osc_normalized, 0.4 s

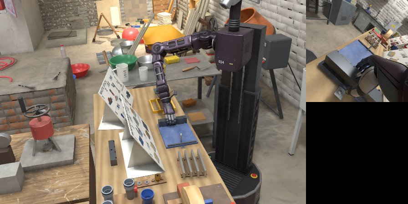R 361 -229 44, -9 -1 -100, 57 82 -6, 52, tips 13 7 104, 18 71 106, 4 71 105, -10 72 102, -23 70 91. Base. Camera 1607 711 1031, -66 -58 -48, -63 77 -6

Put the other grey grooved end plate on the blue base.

[0.001, -0.003, 0.265, -0.010, 0.005, -0.014, -0.24, 0.000, 0.000, 0.000, 0.000, 0.000, 0.000, -0.006, -0.001, 0.000, 0.000, 0.000, 0.000, 0.000, 0.006, 0.000, 0.000, 0.000, 0.000]
